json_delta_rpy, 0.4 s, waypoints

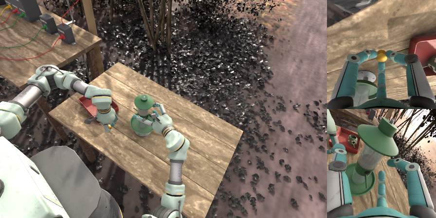R 609 31 927, 30 93 -23, 95 -30 2, 75, tips 0 -92 143, 20 12 145, -18 11 145. L 437 173 791, 0 0 -100, -35 94 0, 22, tips 0 20 146, 17 -10 146, -16 -9 146. Base. Camera 203 -333 1661, 49 36 -79, 70 -71 11

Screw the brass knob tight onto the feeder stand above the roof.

{"right": {"position": {"x": -17.9, "y": -73.8, "z": 21.2}, "rotation": {"roll": -3.4, "pitch": 1.9, "yaw": 0.1}, "grip": 0.49, "thumb": {"thumb_x": 0.0, "thumb_y": 3.9, "thumb_z": 2.0}, "index": {"index_x": -2.1, "index_y": -1.6, "index_z": 0.4}, "middle": {"middle_x": 0.0, "middle_y": -0.5, "middle_z": 1.4}}, "left": {"position": {"x": 32.5, "y": -22.6, "z": 95.2}, "rotation": {"roll": 0.0, "pitch": 0.1, "yaw": 10.2}, "grip": 0.05, "thumb": {"thumb_x": 0.0, "thumb_y": -10.4, "thumb_z": -4.3}, "index": {"index_x": -14.5, "index_y": 8.0, "index_z": -7.5}, "middle": {"middle_x": 15.5, "middle_y": 8.0, "middle_z": -8.5}}}
